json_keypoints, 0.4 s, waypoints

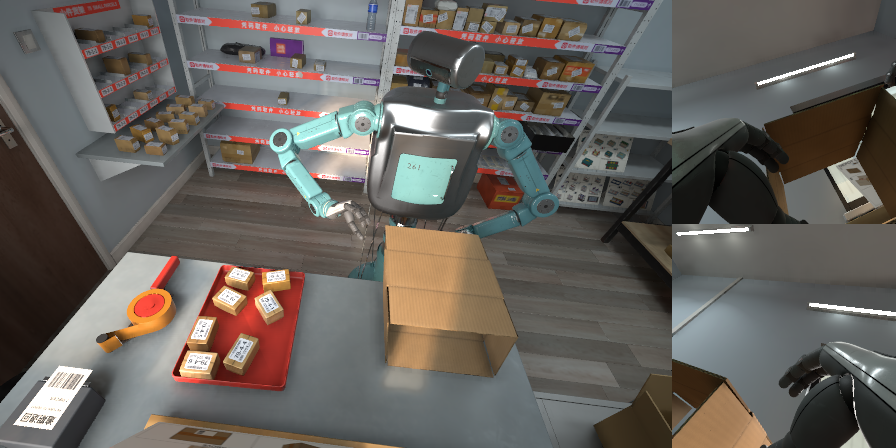R 427 -204 196, 70 66 -27, 30 7 95, 70, tips 15 4 124, 21 89 125, 4 89 125. L 343 128 57, 87 -45 -20, -25 -6 -97, 70, tips 15 -5 125, 21 -89 125, 4 -90 125. Base. Camera 1109 -249 797, -75 -4 -66, -11 99 6
{"right": {"points": [342.6, -282.7, 228.3, 413.7, -207.0, 153.3, 440.4, -200.7, 238.7], "thumb": [15.3, 4.3, 124.2], "index": [21.3, 88.8, 125.3], "middle": [3.8, 89.2, 125.2]}, "left": {"points": [239.1, 182.9, 80.8, 332.2, 125.7, 13.9, 354.5, 130.9, 100.6], "thumb": [14.9, -4.8, 124.6], "index": [21.1, -89.1, 125.1], "middle": [3.7, -89.8, 125.2]}, "base": [0.0, 0.0, 0.000]}

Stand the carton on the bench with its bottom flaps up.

{"right": {"points": [362.9, -308.6, 210.3, 426.3, -226.3, 135.2, 459.3, -224.7, 218.7], "thumb": [15.4, 4.7, 124.4], "index": [21.3, 88.5, 125.3], "middle": [3.8, 89.4, 125.2]}, "left": {"points": [279.1, 273.1, 111.0, 356.0, 199.3, 39.7, 387.3, 205.6, 124.0], "thumb": [15.0, -4.7, 124.8], "index": [21.0, -90.1, 125.9], "middle": [3.7, -89.9, 124.7]}}
